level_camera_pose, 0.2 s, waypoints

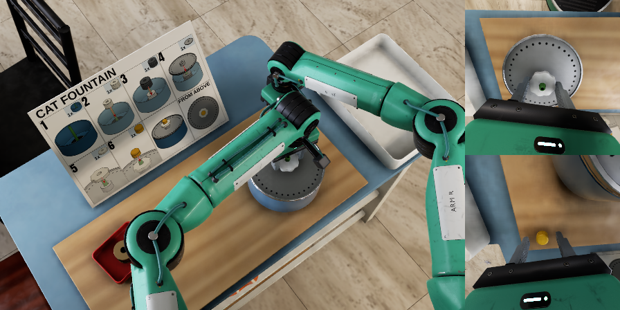R 122 1213 712, 0 100 0, -75 0 -66, 56. L 124 1118 520, 0 100 0, -90 0 -44, 54. Base. Camera 2045, 0 90 43, 100 0 0
R531803428500600500425500434056 L531780380500600500410500456054 B500500500

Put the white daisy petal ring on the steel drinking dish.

R531806428501600499424500434016 L531780380500600500410500456077
